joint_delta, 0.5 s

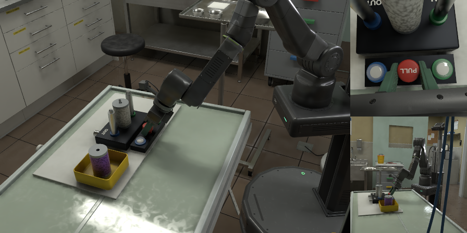R joints -25 53 82 -45 32 86, 691 156 45, 46 -20 -87, -41 -91 0, 35. Torso joints 455. Camera 633 1154 783, -3 -82 -57, -100 6 -4

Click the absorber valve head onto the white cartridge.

R493434469585577400490
